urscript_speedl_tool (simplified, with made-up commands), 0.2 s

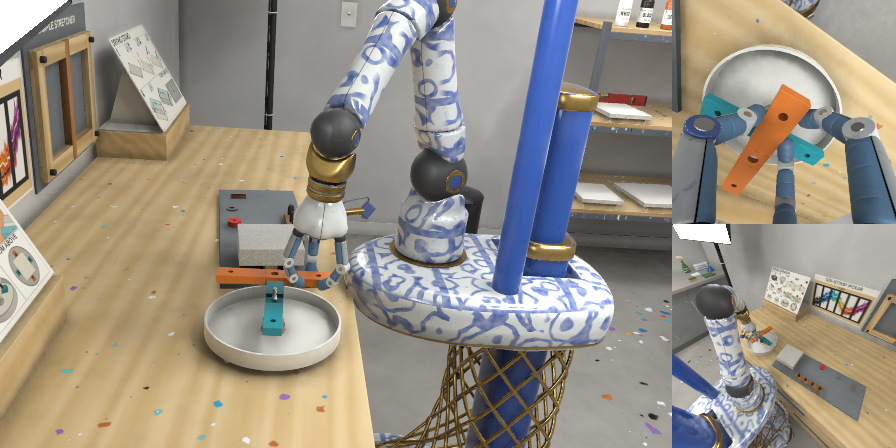R -3 496 976, -9 99 5, 4 6 -100, 32, tips 0 -28 147, 18 13 144, -18 13 144. Base. Camera 1475, 3 38 93, 100 -8 0

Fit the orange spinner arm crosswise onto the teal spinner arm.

speedl(in_tool([0.003, 0.014, -0.003, -0.04, 0.00, -0.05]), a=5)
rq_move(224)
set_thumb([0.000, 0.000, 0.000])
set_index([0.007, -0.001, 0.001])
set_middle([-0.006, -0.006, 0.001])
set_base([0.000, 0.000, 0.00])
